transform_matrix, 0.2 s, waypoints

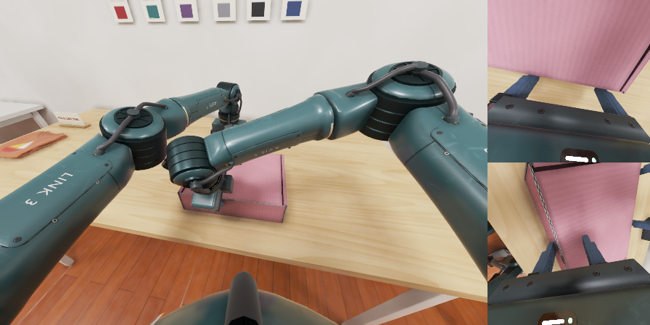R 407 59 861, 49 -9 -87, 86 -14 50, 51. L 627 48 842, 1 1 -100, 16 99 1, 106. Base. Head 0 38. Camera 116 0 1188, 79 0 -62, 0 -100 0
right matrix: 0.165 0.856 0.489 0.407 0.986 -0.141 -0.087 0.059 -0.006 0.497 -0.868 0.861; gripper: 0.051
left matrix: -0.988 0.156 0.005 0.627 0.156 0.988 0.008 0.048 -0.004 0.009 -1.000 0.842; gripper: 0.106
base: 0.000 0.000 0.000
head: -0.001 0.663

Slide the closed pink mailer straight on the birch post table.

right matrix: 0.165 0.853 0.496 0.408 0.986 -0.140 -0.088 0.059 -0.006 0.503 -0.864 0.861; gripper: 0.050
left matrix: -0.987 0.159 -0.001 0.625 0.159 0.987 0.011 0.049 0.003 0.010 -1.000 0.842
head: -0.001 0.666
